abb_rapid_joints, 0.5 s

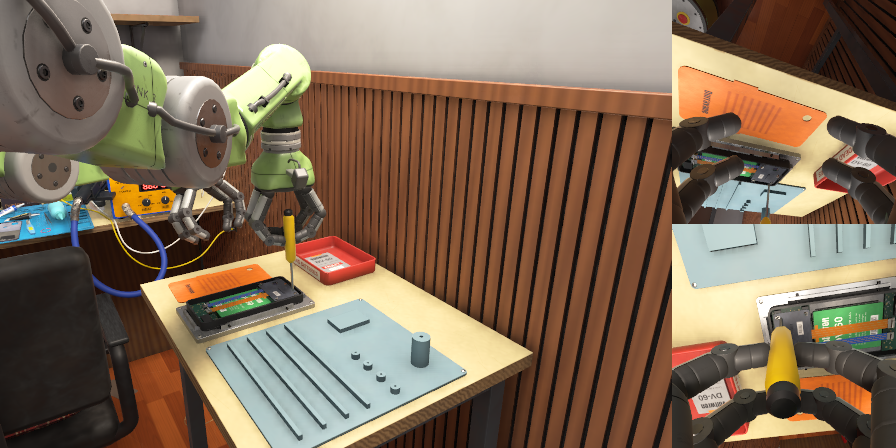R joints -36 33 23 46 134 128 5, 531 134 927, 0 0 -100, -97 25 0, 11, tips 19 -14 130, 18 13 131, -18 6 130, -18 -6 130. L joints 30 9 27 69 148 145 -67, 506 323 895, 9 -42 -90, 98 22 0, 60, tips 18 38 138, 18 -38 139, -18 -39 139, -18 38 139. Torso joints 769. Base. Camera 116 -478 1218, 61 72 -34, 76 -65 0
T_ROB_R: MoveAbsJ [-36.5,33.0,23.2,46.1,134.1,128.1,5.3], vmax, fine, tool0;
T_ROB_R: g_MoveTo 10.9;
T_ROB_R: Set_thumb [18.7,-14.2,130.3];
T_ROB_R: Set_index [18.4,12.7,130.8];
T_ROB_R: Set_middle [-18.4,6.0,129.7];
T_ROB_R: Set_ring [-18.4,-5.6,129.7];
T_ROB_L: MoveAbsJ [29.8,9.5,27.2,69.1,148.3,144.9,-66.7], vmax, fine, tool0;
T_ROB_L: g_MoveTo 60.3;
T_ROB_L: Set_thumb [18.2,37.8,138.1];
T_ROB_L: Set_index [18.4,-38.5,138.8];
T_ROB_L: Set_middle [-18.4,-38.7,138.9];
T_ROB_L: Set_ring [-18.4,38.3,138.8];
Set_torso [769.0];
Set_base [0.0,0.0,0.0];

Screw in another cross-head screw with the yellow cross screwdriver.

T_ROB_R: MoveAbsJ [-36.7,23.6,36.2,43.1,133.4,128.9,-60.1], vmax, fine, tool0;
T_ROB_R: g_MoveTo 0.0;
T_ROB_R: Set_thumb [18.6,-5.3,125.3];
T_ROB_R: Set_index [18.4,-0.3,123.7];
T_ROB_R: Set_middle [-18.4,-5.4,122.2];
T_ROB_R: Set_ring [-18.4,5.8,122.2];
T_ROB_L: MoveAbsJ [29.8,9.5,27.2,69.0,148.4,144.8,-66.7], vmax, fine, tool0;
T_ROB_L: Set_thumb [18.2,37.7,138.2];
T_ROB_L: Set_index [18.4,-38.9,138.5];
T_ROB_L: Set_middle [-18.4,-38.8,139.1];
T_ROB_L: Set_ring [-18.4,38.6,139.0];
Set_base [-0.1,-0.1,0.0];
